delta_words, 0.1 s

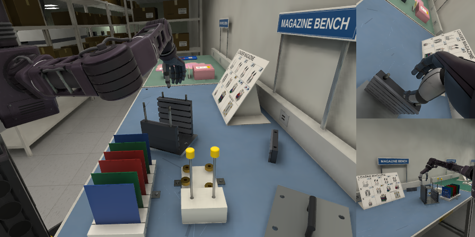R -34 195 720, -2 100 1, 38 0 92, 36, tips 13 15 105, 18 63 105, 3 63 105, -10 64 102, -23 65 92. Base. Camera 415, -2 43 90, 100 6 0

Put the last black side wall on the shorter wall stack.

R right 0 open 1t500500500i500500500m500500500r500500500l500500500 B500500500
